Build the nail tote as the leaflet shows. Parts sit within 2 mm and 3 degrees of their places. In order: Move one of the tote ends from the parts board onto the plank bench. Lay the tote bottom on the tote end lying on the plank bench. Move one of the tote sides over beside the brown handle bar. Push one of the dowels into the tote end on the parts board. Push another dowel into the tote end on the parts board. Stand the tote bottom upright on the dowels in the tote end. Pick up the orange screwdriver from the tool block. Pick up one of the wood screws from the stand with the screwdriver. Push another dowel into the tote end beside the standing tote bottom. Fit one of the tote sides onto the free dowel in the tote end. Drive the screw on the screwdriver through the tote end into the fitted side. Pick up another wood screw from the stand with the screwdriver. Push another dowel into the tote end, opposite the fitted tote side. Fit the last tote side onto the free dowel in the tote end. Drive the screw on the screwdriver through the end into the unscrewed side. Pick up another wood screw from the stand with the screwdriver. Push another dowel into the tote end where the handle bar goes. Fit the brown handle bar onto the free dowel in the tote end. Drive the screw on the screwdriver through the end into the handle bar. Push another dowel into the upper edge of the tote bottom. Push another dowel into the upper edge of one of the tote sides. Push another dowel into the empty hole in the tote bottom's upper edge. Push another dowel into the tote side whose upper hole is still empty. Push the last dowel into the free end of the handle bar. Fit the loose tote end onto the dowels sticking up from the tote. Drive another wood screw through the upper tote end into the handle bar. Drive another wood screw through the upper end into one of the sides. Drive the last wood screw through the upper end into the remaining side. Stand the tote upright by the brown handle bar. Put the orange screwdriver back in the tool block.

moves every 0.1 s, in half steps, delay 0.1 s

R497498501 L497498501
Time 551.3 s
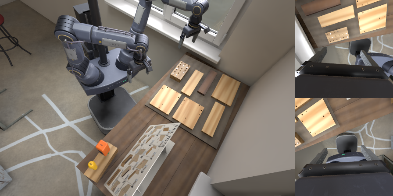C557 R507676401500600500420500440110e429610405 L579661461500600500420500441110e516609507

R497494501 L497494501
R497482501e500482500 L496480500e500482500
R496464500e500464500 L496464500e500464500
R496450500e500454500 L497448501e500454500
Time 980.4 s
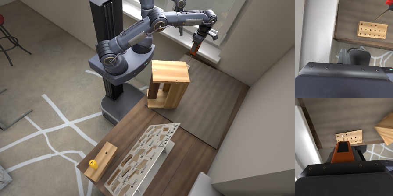C557 R600682473497600501439499421042e526619451 L586690524529594482447500415000e506587542

R497530501
R496512499
hold
hold
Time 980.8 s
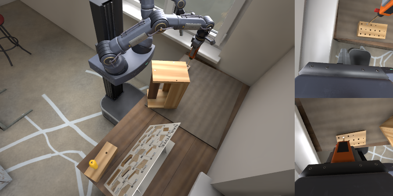C557 R601690474498600501438500421042e527621452 L586689524529594481447500415000e506587542

hold
hold
hold
R498494499
hold
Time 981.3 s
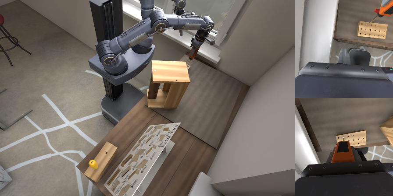C557 R601690474498600501439500421042e527621452 L586690524529594481447499415000e506587542

R498496499
hold
hold
R495502502498498499500
R492508505499496497500
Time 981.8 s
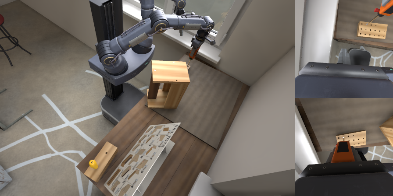C557 R601690474498600501439500421042e527621452 L586690524529594481447499415000e506587542

R492512505
R495510502
R498508499
R498508499
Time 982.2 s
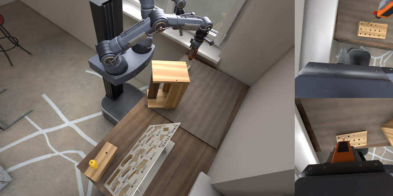C557 R601692475499600500440500420042e527620452 L586689524529594481447500415000e506587542

R498510499
hold
hold
hold
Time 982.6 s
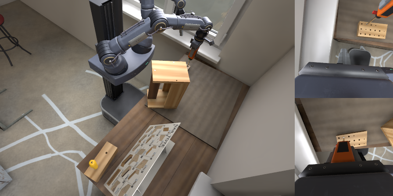C557 R601692475500600500440500420042e527621452 L586690524529594481447500415000e507587542

R494504500
R494502500
R494498500
hold
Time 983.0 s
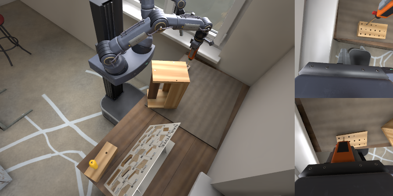C557 R601692475500600500440500420042e527620452 L586690524529594481447499415000e507587542

hold
R496494500
R496490499
R496482499
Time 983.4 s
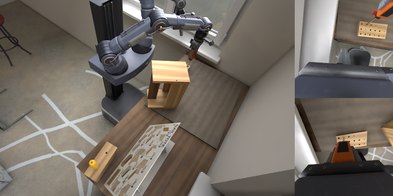C557 R601692475500600500440500420042e527620452 L586690524529594481447499415000e506587542

R496470499500500500500
R497456501
R498444499
R498444499
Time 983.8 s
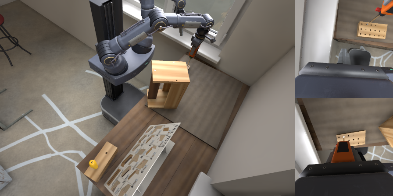C557 R601686475499600500440500420042e526620452 L586690524529594481447500415000e506587542

R496450499
R496472500
hold
hold
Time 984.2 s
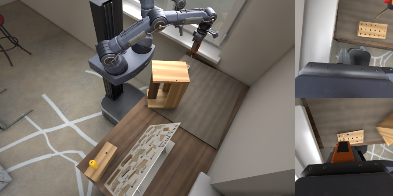C557 R601678475500600500440500420042e525619452 L586690524529594481447499415000e506587542

R498496499
hold
hold
R496510499
R496524499
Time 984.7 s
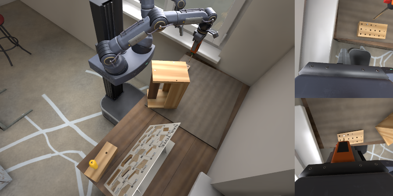C557 R601678475499600500440500420042e526619452 L586690524529594481447499415000e506587542

R496534499
R496538499
R496540500
R496536500
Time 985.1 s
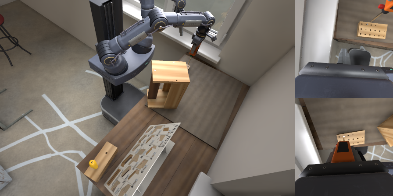C557 R601684475499600500440500420042e526619452 L586690524529594481447499415000e506587542

R498528499
R496520499
R498512499
R496508500
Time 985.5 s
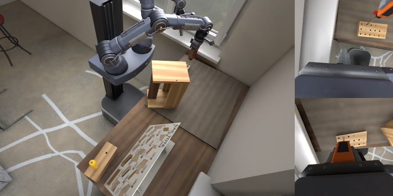C557 R601692475499600500440500420042e527620452 L586690524529594481447499415000e506587542

hold
hold
hold
hold
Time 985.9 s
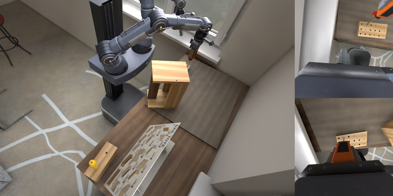C557 R601692475500600500440500420042e527621452 L586690524529594481447499415000e507587542

R496500499
R496498499
hold
hold
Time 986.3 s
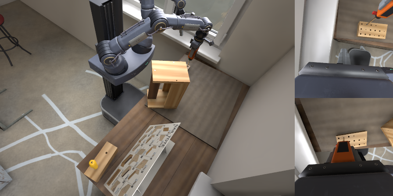C557 R601692475500600500440500420042e527621452 L586690524529594481447499415000e507587542

hold
R496494500
R497490501
R497482501
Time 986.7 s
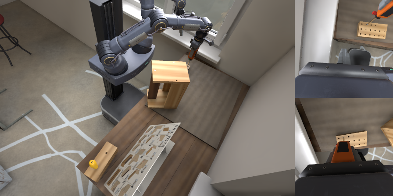C557 R601692475500600500440500420042e527620452 L586690524529594481447499415000e506587542

R496470499
R496454499
R496444499
R497444501
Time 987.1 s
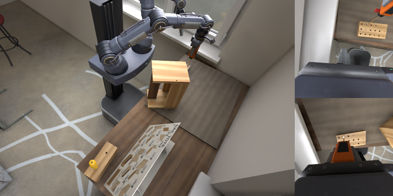C557 R601687475499600500440500420042e526620452 L586690524529594481447499415000e506587542

R497452501
R498470499
R496488499
hold
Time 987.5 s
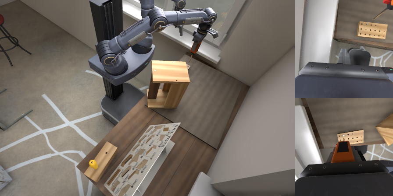C557 R601678475500600500440500420042e526619452 L586690524529594481447499415000e506587542

hold
R498506499
R498518499
R496528499
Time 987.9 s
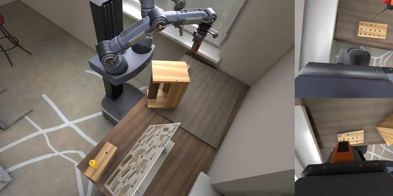C557 R601679475500600500440500420042e526619452 L586690524529594481447499415000e506587542

R496528500
R496530500
R496530500
R498528499
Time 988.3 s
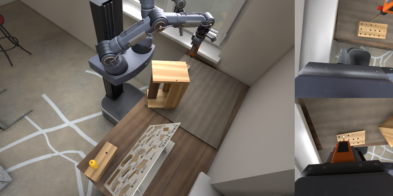C557 R601685475499600500440500420042e526619452 L586690524529594481447499415000e506587542

R498522499
R496510499
hold
hold
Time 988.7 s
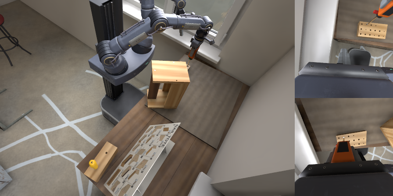C557 R601691475499600500440500420042e527620452 L586690524529594481447499415000e506587542

R497496501
hold
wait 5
R498494499
hold
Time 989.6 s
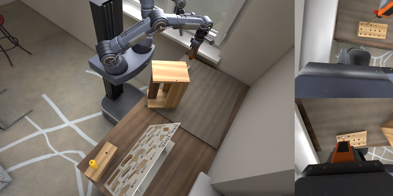C557 R601691475499600500440500420042e527620452 L586690524529594481447499415000e506587542

hold
hold
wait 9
R496498499
R496500499
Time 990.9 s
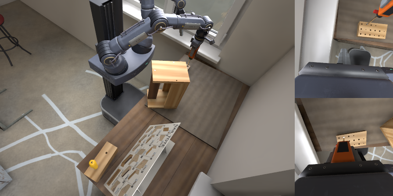C557 R601690475500600500440500420042e527620452 L586690524529594481447499415000e506587542

R496500499
R497500501
R497500501
R497500501
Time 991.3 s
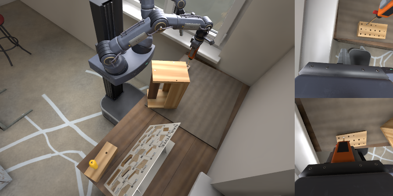C557 R601691475499600500440500420042e527620452 L586690524529594481447499415000e506587542

R496500499
R496500499
R496500499
R496502499
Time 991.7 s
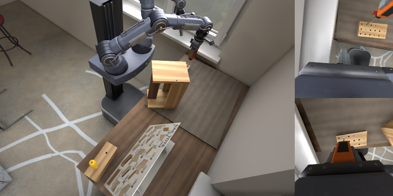C557 R601692475500600500440500420042e527621452 L586690524529594481447500415000e506587542

hold
R498496499
hold
hold
hold
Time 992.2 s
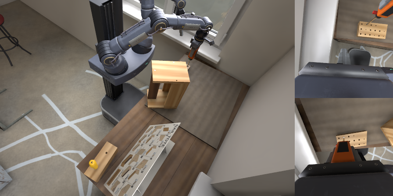C557 R601692475499600500440500420042e527621452 L586690524529594481447499415000e507587542

hold
hold
R496498500
R496500500
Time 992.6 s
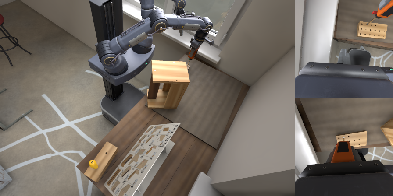C557 R601692475499600500440500420042e527621452 L586690524529594481447499415000e506587542

hold
hold
hold
R496498499
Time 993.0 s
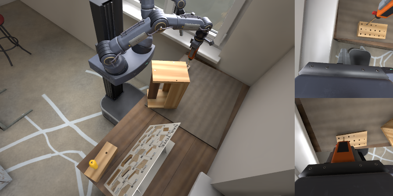C557 R601692475500600500440500420042e527621452 L586690524529594481447499415000e506587542

R496500499
hold
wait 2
R498500499
hold
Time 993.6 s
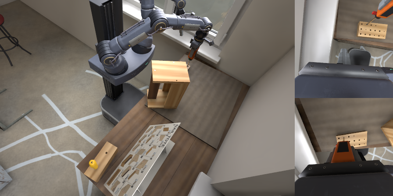C557 R601692475500600500440500420042e527621452 L586690524529594481447499415000e506587542

hold
R496500500
hold
hold
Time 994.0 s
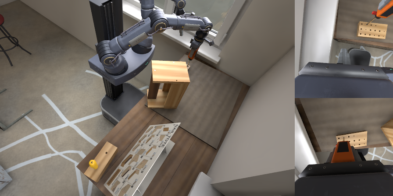C557 R601692475500600500440500420042e527621452 L586690524529594481447499415000e507587542

hold
R498496499
R498494499
R498492499
R498490499
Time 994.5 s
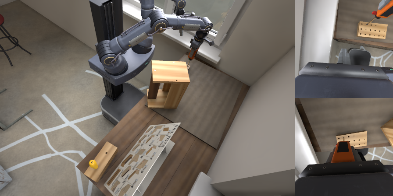C557 R601692475499600500440500420042e527621452 L586690524529594481447499415000e507587542

R496490499
hold
hold
hold
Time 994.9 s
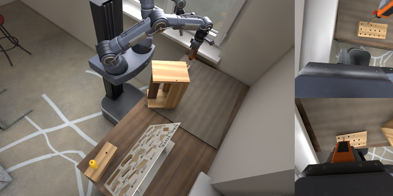C557 R601692475499600500440500420042e527621452 L586690524529594481447500415000e506587542

hold
R497496501
hold
hold
